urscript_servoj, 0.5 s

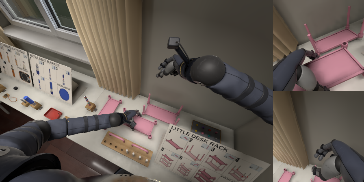R joints 62 35 -62 128 36 -85 106, 499 -21 487, 15 57 -81, 97 -26 0, 24, tips 15 27 124, 24 66 126, 7 66 125, -10 40 66, -22 39 60. L joints 27 35 -76 88 10 -28 71, 437 71 71, -8 -33 -94, -97 25 0, 89, tips 15 5 124, 24 -99 125, 6 -99 125, -9 -41 57, -21 -39 52. Torso joints 853. Base. Camera 123 13 846, 59 10 -80, 18 -98 0
servoj([1.0872, 0.6180, -1.0761, 2.2421, 0.6292, -1.4866, 1.8435]) # right
rq_move(192) # right
set_thumb([0.015, 0.027, 0.124]) # right
set_index([0.024, 0.066, 0.126]) # right
set_middle([0.007, 0.066, 0.125]) # right
set_ring([-0.010, 0.040, 0.066]) # right
set_little([-0.022, 0.039, 0.060]) # right
servoj([0.4636, 0.6169, -1.3290, 1.5325, 0.1747, -0.4946, 1.2383]) # left
rq_move(18) # left
set_thumb([0.015, 0.005, 0.124]) # left
set_index([0.024, -0.099, 0.125]) # left
set_middle([0.006, -0.099, 0.125]) # left
set_ring([-0.009, -0.041, 0.057]) # left
set_little([-0.021, -0.039, 0.052]) # left
set_torso([0.853])
set_base([0.000, 0.000, 0.0000])

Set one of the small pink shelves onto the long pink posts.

servoj([1.0861, 0.6200, -1.0757, 2.2409, 0.6297, -1.4840, 1.8421]) # right
set_little([-0.021, 0.039, 0.059]) # right
servoj([0.6375, 0.6953, -1.3447, 1.8384, 0.3467, -0.7646, 1.2283]) # left
rq_move(56) # left
set_thumb([0.015, -0.013, 0.127]) # left
set_index([0.023, -0.090, 0.127]) # left
set_middle([0.006, -0.091, 0.126]) # left
set_ring([-0.010, -0.043, 0.056]) # left
set_little([-0.021, -0.040, 0.051]) # left
